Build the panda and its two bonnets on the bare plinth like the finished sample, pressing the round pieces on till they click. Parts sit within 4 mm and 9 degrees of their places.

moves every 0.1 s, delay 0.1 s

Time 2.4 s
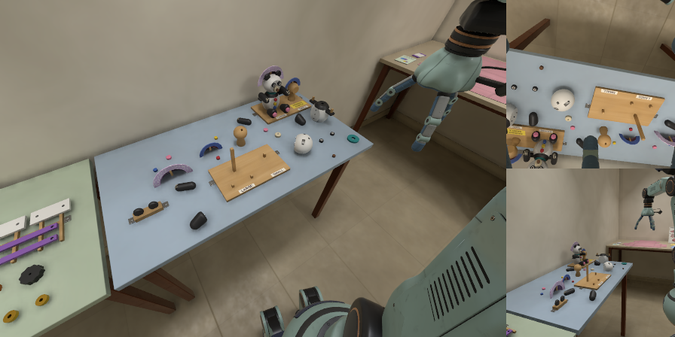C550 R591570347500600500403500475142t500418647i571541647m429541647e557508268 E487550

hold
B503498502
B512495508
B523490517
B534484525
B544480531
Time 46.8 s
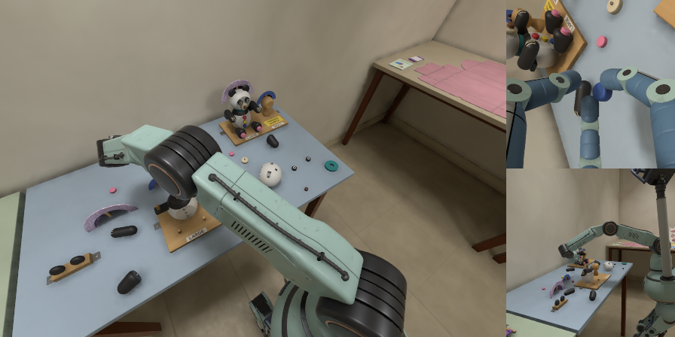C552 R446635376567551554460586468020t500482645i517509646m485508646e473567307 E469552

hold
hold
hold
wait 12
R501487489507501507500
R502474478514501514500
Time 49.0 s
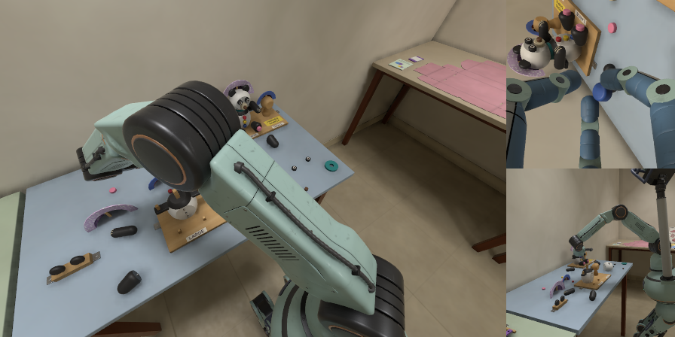C552 R447619361548555568428569495020t500482645i517509646m485508646e485538294 E469552

R505491460509505529500
R505496460506506530500
R505501460504507531500
R505507462501509531500
R505513464497510531500
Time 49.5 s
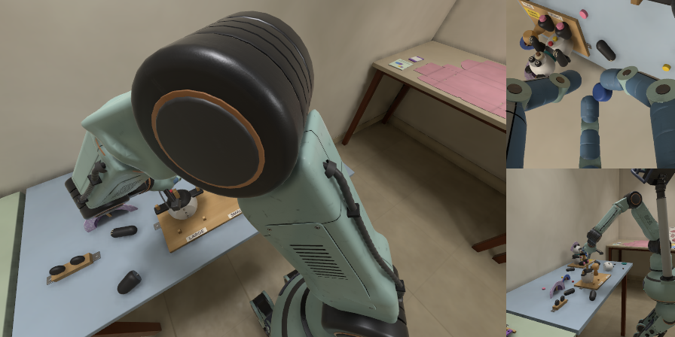C552 R450615339521564574403519511020t500482645i517509646m485508646e502520281 E469552

R504520469494510530500
R504527474491511529500
R503533480488513527500
R503537483486515525500
R503539485484516523500
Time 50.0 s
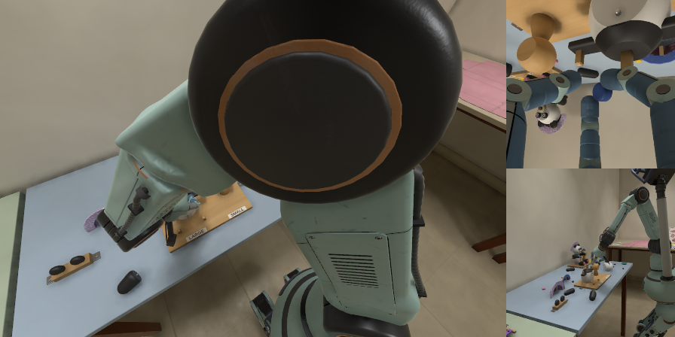C552 R452628323496578562411469533020t500482645i517509646m485508646e511514278 E469552

R502540486482516521500
R502543486481517518500
R500544489481517515500
R497537497486513510500
R495527504491508506500
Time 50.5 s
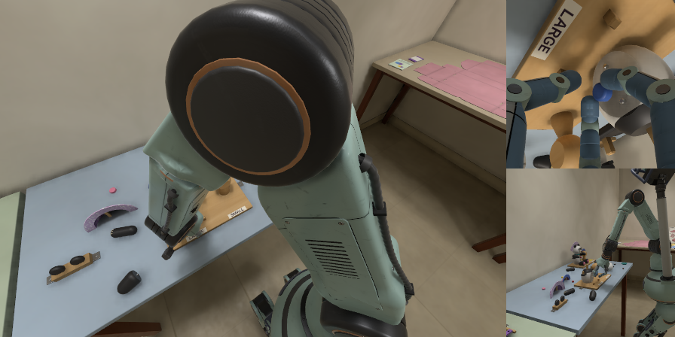C552 R452651314482591538441459570020t500482645i517509646m485508646e505518284 E469552

R496514504
R499504502
hold
hold
hold
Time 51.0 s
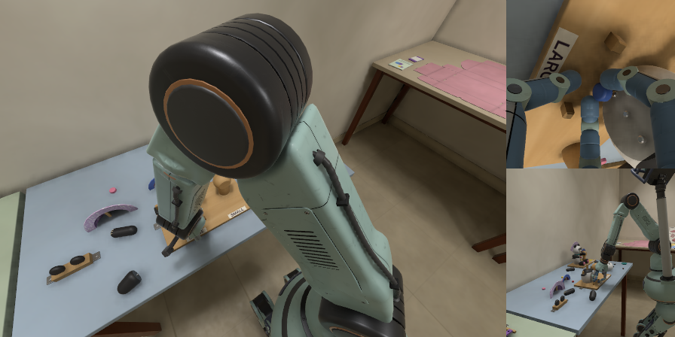C552 R451659315479593531448462577020t500482645i517509646m485508646e501523288 E469552

hold
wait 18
R498500503499499500500
R497501506499498500500
R497501506
R498500504
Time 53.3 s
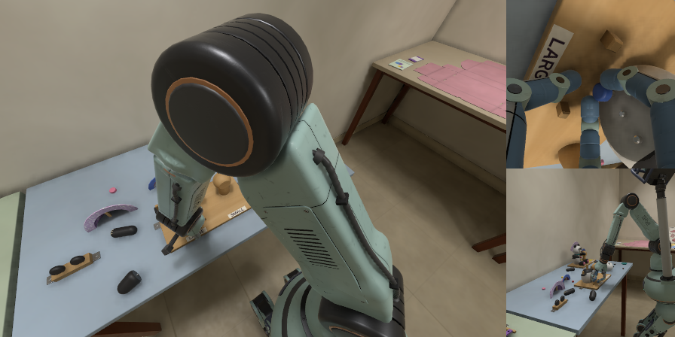C552 R450659316479593530447463576020t500482645i517509646m485508646e501523288 E469552

R498500503
R498500503
R498500503
R499500502
hold
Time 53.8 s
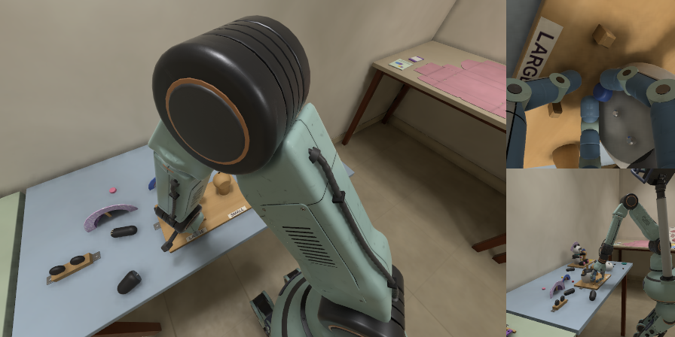C552 R449659318479593530447463576020t500482645i516509646m485508646e500523289 E469552

hold
hold
hold
hold
Rm501501500
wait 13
R499500501t500498501i501501500m499502500
Rt500496501i503502501m496504501
Rt500495501i504503501m495505501
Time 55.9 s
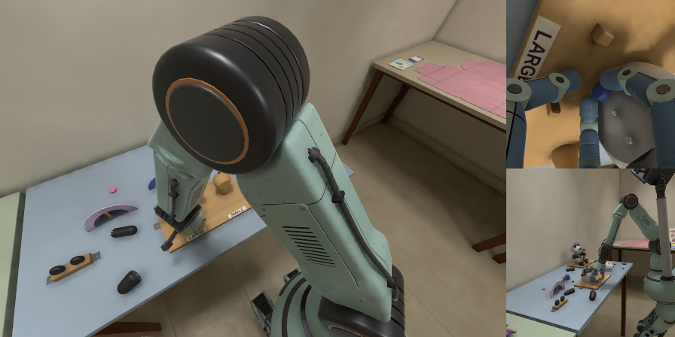C552 R449659319479593530447463576020t500481646i517509646m485507645e500523289 E469552

Rm494506502
Ri503503501m495506502
Rt500497501m496506502
Ri502504501m497506501
R501501499t500497501
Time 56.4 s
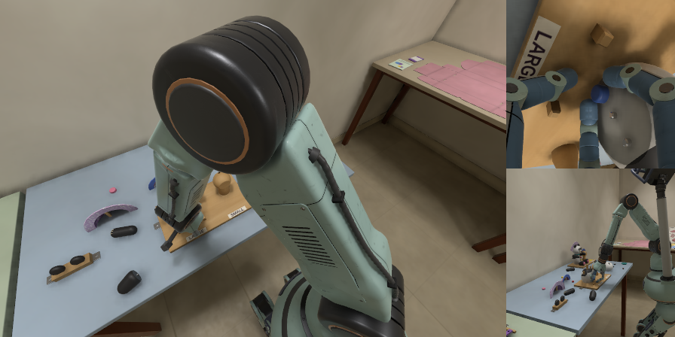C552 R449659319479593530447463576028t500478646i520510646m480510647e500523289 E469552

R504501494m498506500
R506501491t500503501i496499500m504499500
R504501494501500501500
R501501499502500501500t500504501i495496500
R500501501504500502500t500504500i495497499m505496499
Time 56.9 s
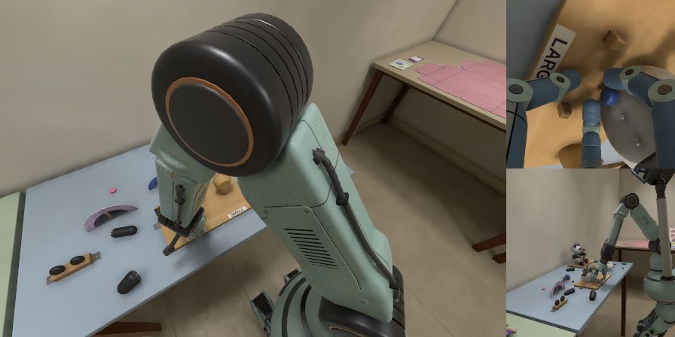C552 R451659316478592531447462576024t500482647i518511647m482511647e501523288 E469552

R499502501506500503500t500505500i495497500m505497500
R499502501507500504500t500505500i495497500m504497500
R499501501507500505500t500504500i496497500m504497500
R499501501507500505500t500504500i495497500m505497500
R499501501507500504500t500505500i495497500m505497500
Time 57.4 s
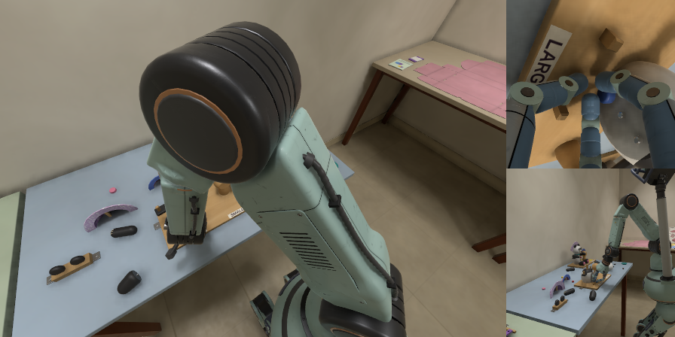C552 R450659317472587541450450571009t500489646i511506647m488507647e499524287 E469552

R499500500507500504500i495497500m505497500
R499500500506500504500t500505500i495497499m505497499
R499500500504500503500m505497499
R499500500503500502500t500504498i494497497m505498497
R499500501t500505497i493496496m506497497
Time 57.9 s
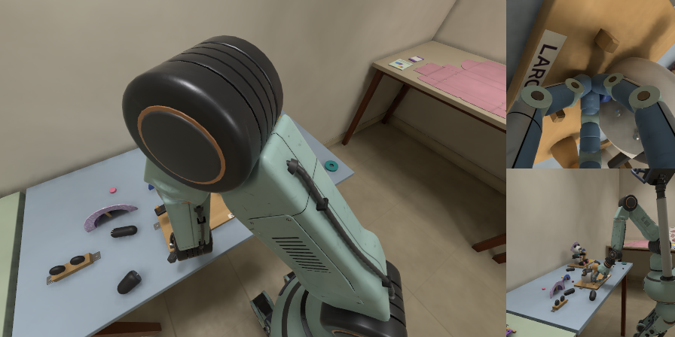C552 R450659317466580550454440565000t500493648i507504648m492504647e495526286 E469552

R499500502
R498500504
R497500505t500505498
R495501507
R494501509t500505497i494497497m505500498
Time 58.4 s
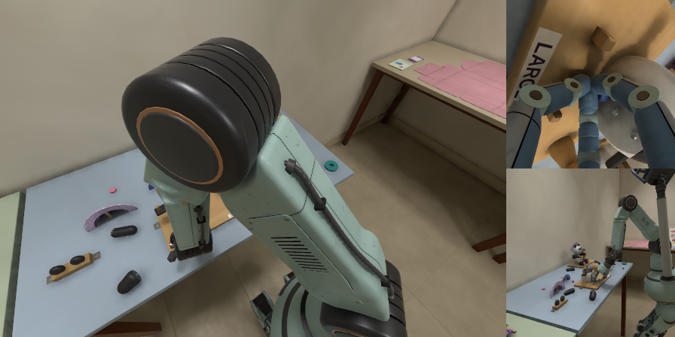C552 R449659318466579551454439565000t500492648i506503647m493501646e494526287 E469552

R493501511
R492501513m505503499
R492501513t500507497m505506500
R492502512i494502498m505507500
R492502512t500508496m504509500
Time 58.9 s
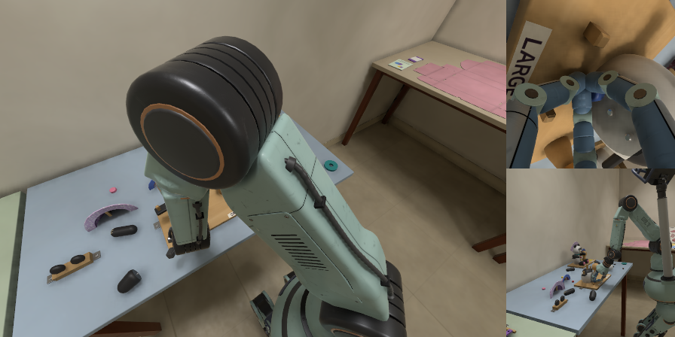C552 R448659321466580550454440565003t500488648i507498646m492494644e494526288 E469552

hold
Rt500507497
Rm504510501
R494502509t500507497i494504499
R497502505i494505499m503511502
R500502500
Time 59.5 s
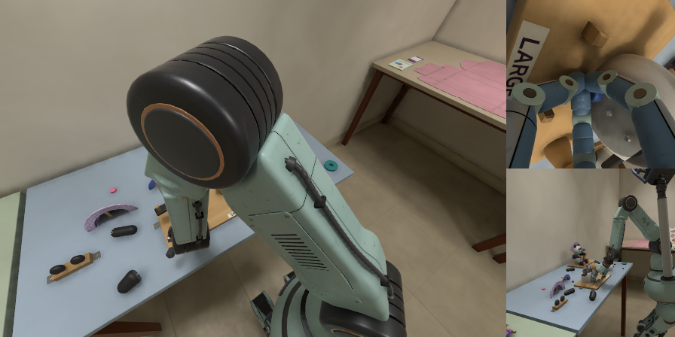C552 R448659320466580550454440565004t500488648i507497646m492494643e495526288 E469552

R503502495t500506497i495504498m503510501
R506496492t500503498i497503499m500506501
R512483489501501500500t500491500i507507500m491511502
R517471492503504499500t500476501i521513501m479516502
R520464506507510498500t500472501i526516501m476517502
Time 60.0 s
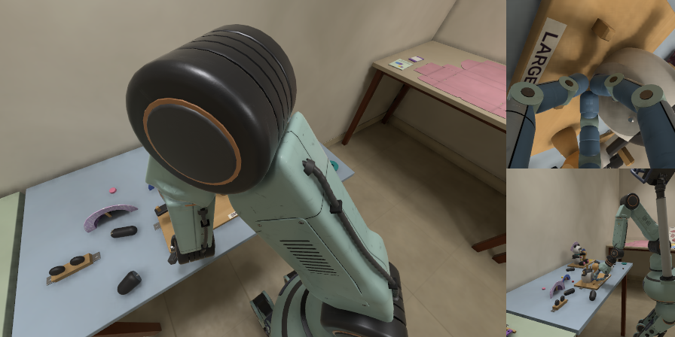C552 R452654316466579552455438565010t500486647i509506646m488506646e498523284 E469552

R522461521510515496500i520512500m482512500
R522462530511517494500m491505499
R522464534511519493500t500498499i504502499
R522468536510520492500i501500500m500499500
R523472538508522490500
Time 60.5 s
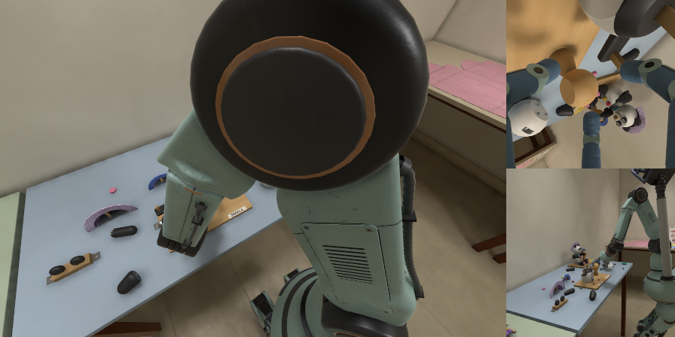C552 R464634330491569572468430564060t500462647i532519646m467520646e511515280 E469552

R525478542505523489500t500501500
R526486545502524489500
R527493547498524490500
R528497548494524490500t500501500i500499500m501499500
R529499548491523492500
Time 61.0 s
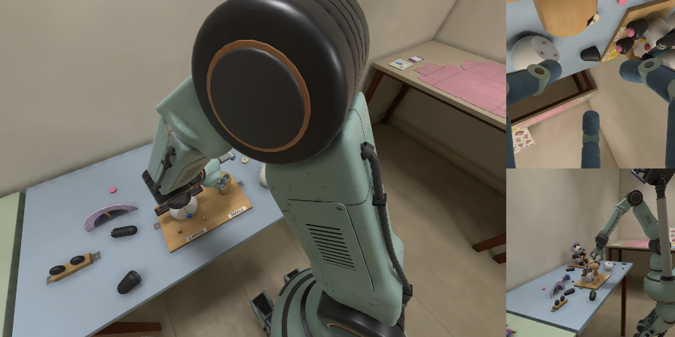C552 R479625354535565568484433572059t500463647i532519647m467519646e509518287 E469552

R529500548488522495500
R530500549485521498500
R530500548483519502500
R530502548482516506500
R530506548481513509500
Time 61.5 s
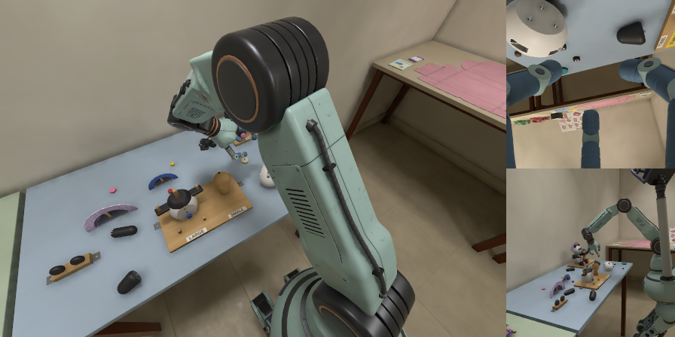C552 R495625380558576529513457589058t500463647i532518647m468519646e508528307 E469552

R530513547482510512500
R529519544484507515500
R528525542486505518500
R527528539489502519500
R525529537492500518500
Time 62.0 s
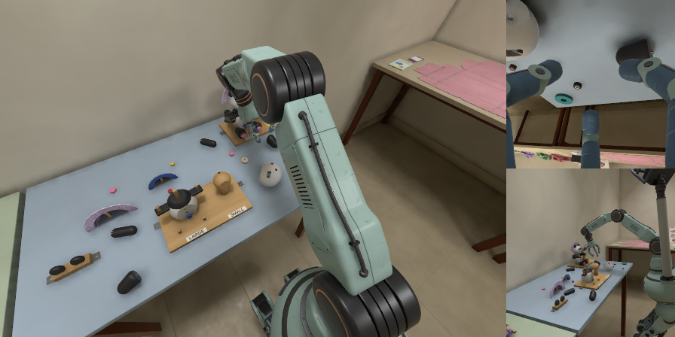C552 R509636404537593493534494594058t500463647i532518647m468519646e516546331 E469552

R522527532495499516500
R518523526497499513500
R513516518498499509500
R506508509499499505500
hold
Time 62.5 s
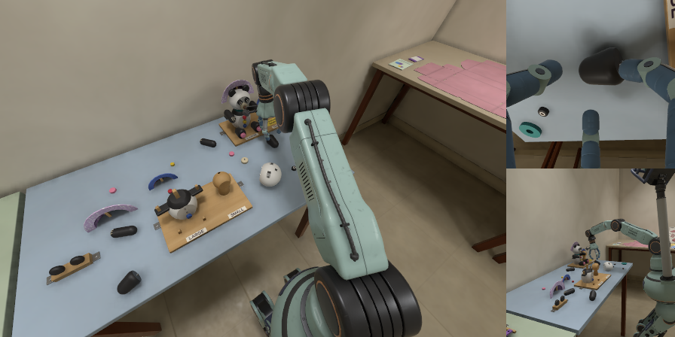C552 R518648418514598484532511594058t500463647i532518647m468519646e528565345 E469552

hold
hold
R504508502501500499500
R508517504
R508524504
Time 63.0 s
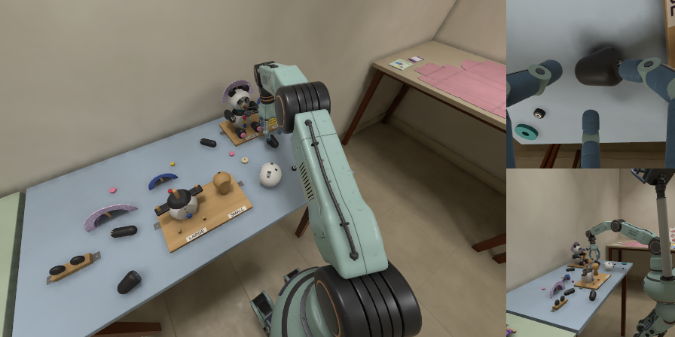C552 R519650419514598484532510594058t500463647i532518647m468519646e529566346 E469552

R505526503
R502522501501500500500
R500515500t500505500i496498500m504498500
R500508500
R500504500t500505500i496498500m504498500
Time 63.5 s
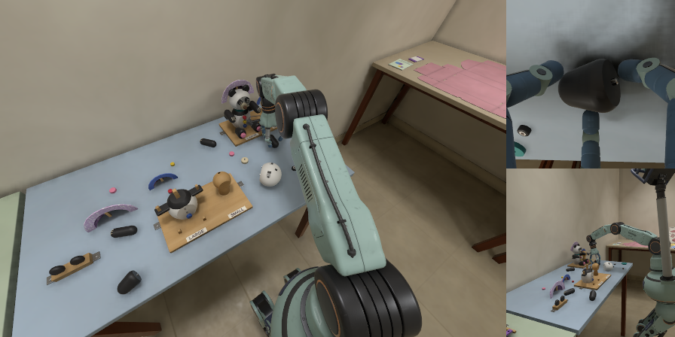C552 R521661420514598485532510594053t500466647i530517647m470518646e529572348 E469552

Rt500505500i496498500m504498500
Rt500505500i496498500m504498500
Rt500505500i496498500m504498500
Rt500505500i496498500m504497500
Rt500502499i497498499m502498499
Rt500505498i492495497m507495497
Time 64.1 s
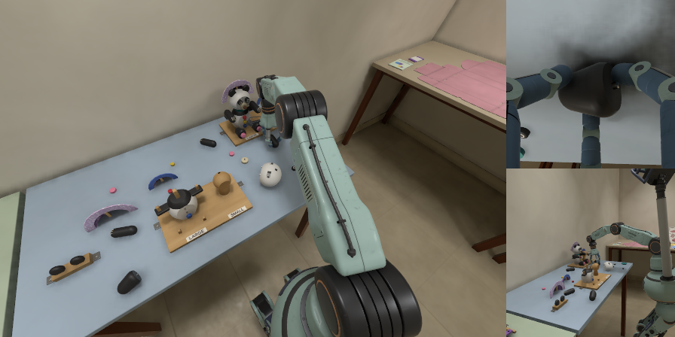C552 R521661420514598485532510594041t500473647i525515647m475515647e529572349 E469552

Rt500510496i487492495m512492495
Rt500511495i486492494m514492494
R500498500t500511496i487493495
R500496500
R500494500m513492495
R500492500
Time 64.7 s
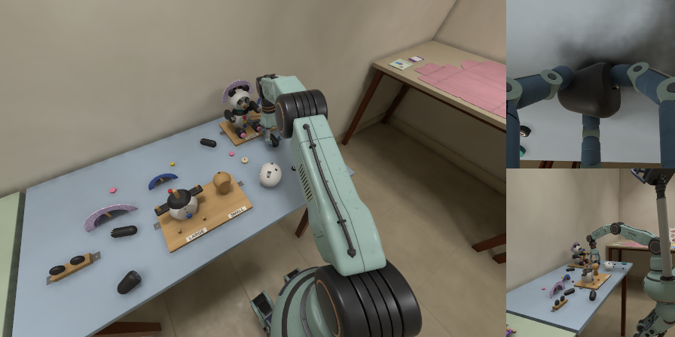C552 R521660420514598485532510594038t500474646i524514646m476514646e529572348 E469552

R500494500
hold
hold
R496485495500497500500
R491470489500493500500
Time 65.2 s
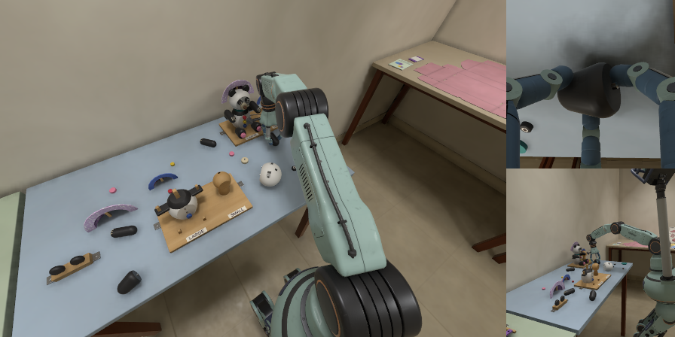C552 R521658419514598485531510594038t500474646i524514646m476514646e529571348 E469552

R484464478501486500500
R477466469500479500500
R473467464500476500500
R472469463500474500500
R473469462499473500500
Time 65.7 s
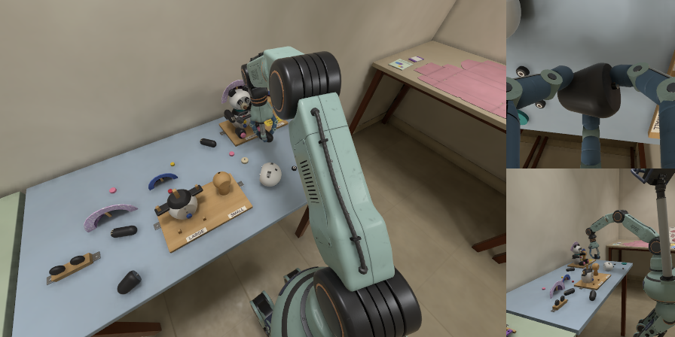C552 R510639404518598492497508600038t500474646i524514646m476514646e524547335 E469552

R472471462498472500500
R470475460499470500500
R469480458499470500500
R469486457499470500500
R468492457498469500500
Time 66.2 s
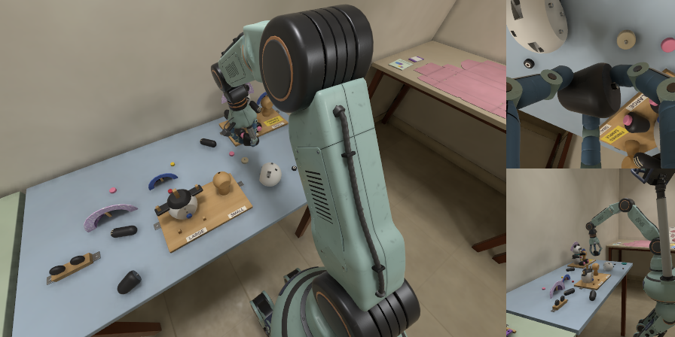C552 R495626382520598503444509583038t500474646i524514646m476514646e520527314 E469552

R468497457498469500500
R468500456499469500500
R468500456499468500500
R468500456499468500500
R468500456498469500500
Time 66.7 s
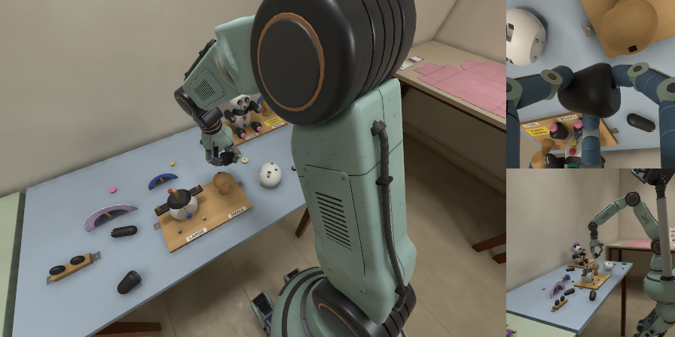C552 R478625357516598513407510536038t500474646i524514646m476514646e519518298 E469552

R468500457498469500500
R468501457499469500500
R468501456499469500500
R468501456499469501500
R468500455499470501500
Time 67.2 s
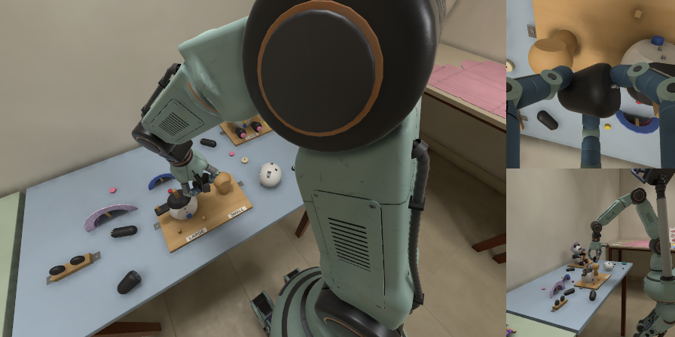C552 R461625333507598519403511477038t500474646i524514646m476514646e518514287 E469552

R468502456499471500500
R469507458499471500500
R473520464499472501500
R480534472499474501500
R489544485499476501500t500509497i488492495
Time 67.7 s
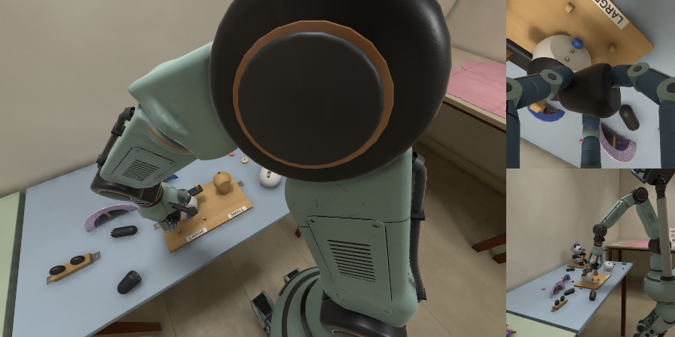C552 R445631310496598519430511429038t500474646i524514646m476514646e513514281 E469552

R497547497500479501500
R500541503500485501500
R499531504499491501500
R499518503500496501500
hold
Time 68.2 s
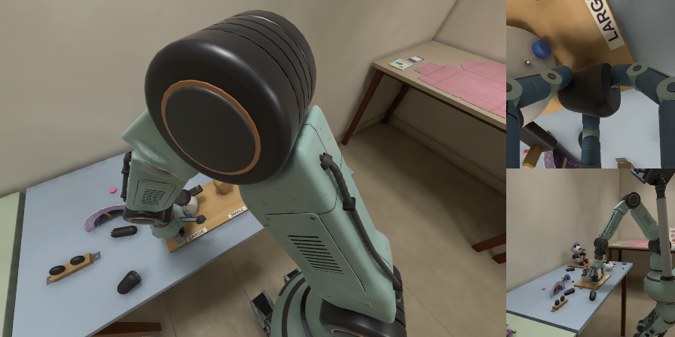C552 R443652308489598516454510412038t500474646i524513646m476514646e501522285 E469552

R501500500500500500500
hold
Rt500510496m512491495
hold
R499500501500501501500
R498502501499502501500
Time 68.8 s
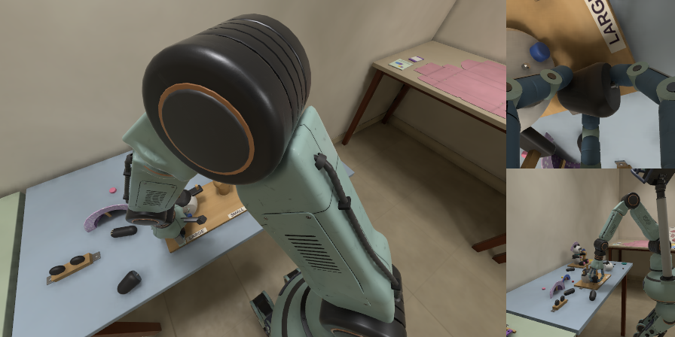C552 R443653308489598517454510412038t500473646i524513646m476514646e500522286 E469552

R499504501499501501500
R499504500
R500504500
R500504500
R500504500
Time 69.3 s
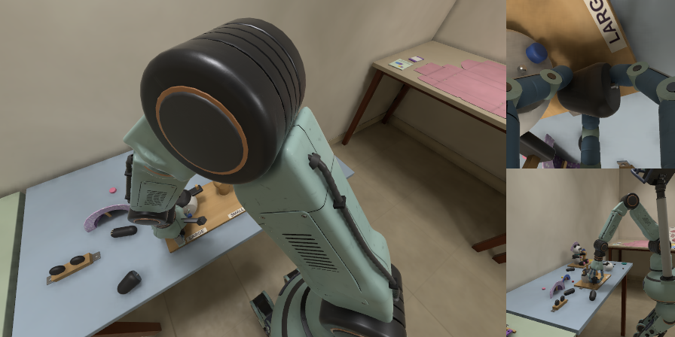C552 R442654309488598516453508412038t500473646i524513646m476514646e499523287 E469552

R500505501
hold
hold
hold
R499502500
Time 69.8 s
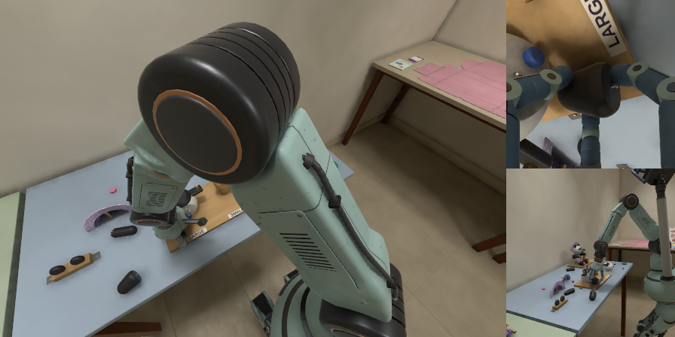C552 R442656309488598516453508412038t500473646i524513646m476514646e498524287 E469552

R499505500
R500506501
R500505501t500508497i490495496m509494496
R500504501t500503499i497498499m503498499
Rt500499500i501500500m499500500
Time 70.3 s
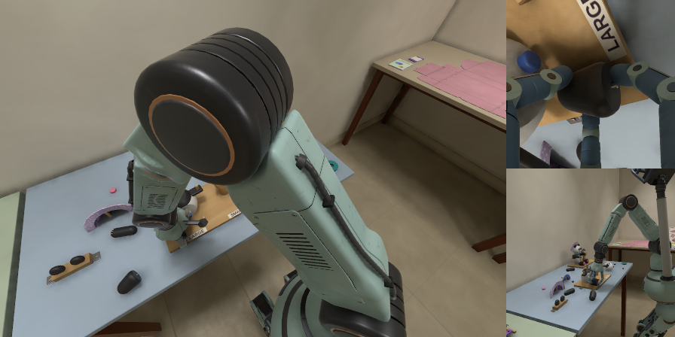C552 R442658309488598516453508412039t500473646i524513646m476514646e497525288 E469552

Rt500497500i502501500m497501500
Rt500496500i502501500m497501500
hold
R500500500i501501500
hold
hold
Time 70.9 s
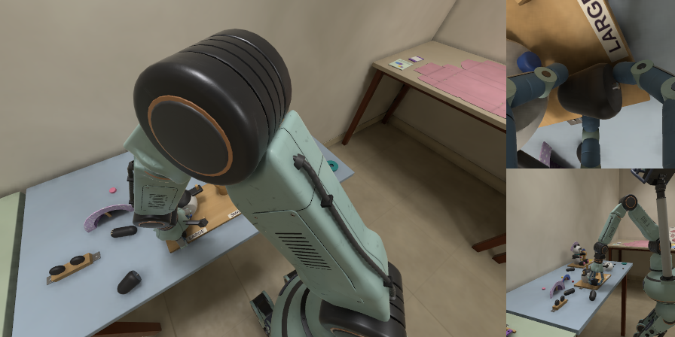C552 R442658309488598516453508412047t500469646i528515647m473516646e497525288 E469552

R506492490t500499500
R513484479
R518479472
R519476470
R516474475
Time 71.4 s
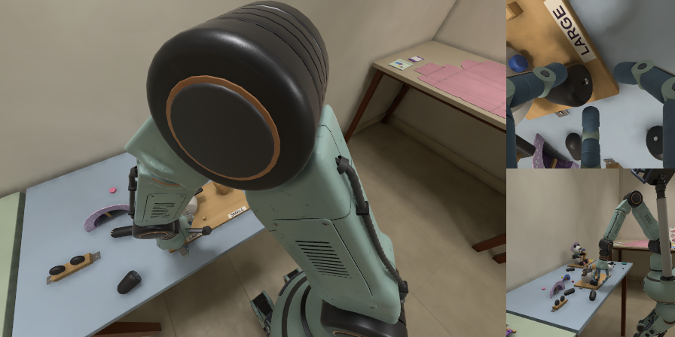C552 R448651300488598516453509412048t500468646i528516647m473516646e503520283 E469552

R509477487i500501500
R496486508
R484495526
R481499529
R485500524
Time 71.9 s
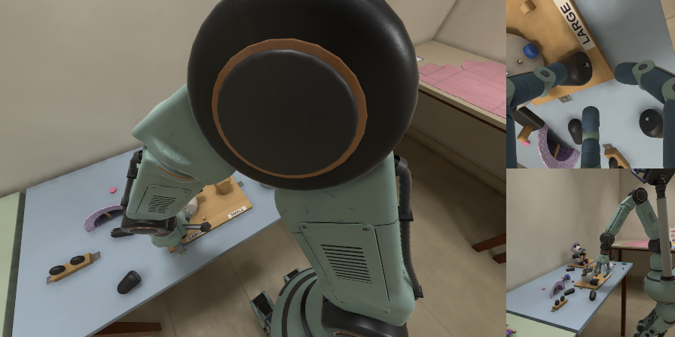C552 R447643301488598516453508412048t500468646i528516647m473516646e511515280 E469552

R492500513
hold
hold
hold
hold
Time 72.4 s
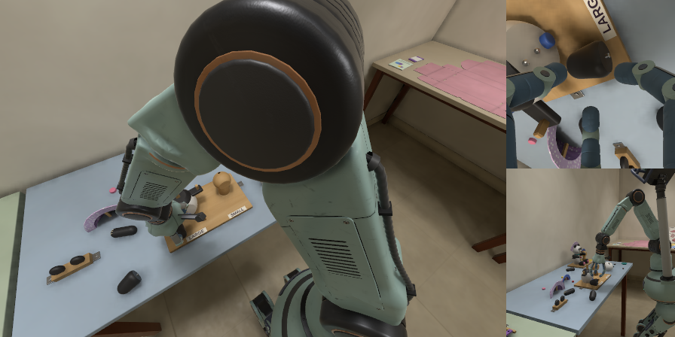C552 R444643306488598516453508412048t500468646i528516647m473516646e508517283 E469552

B500501500
B500504500
B500507500
B500510501
B500513501
B500515500
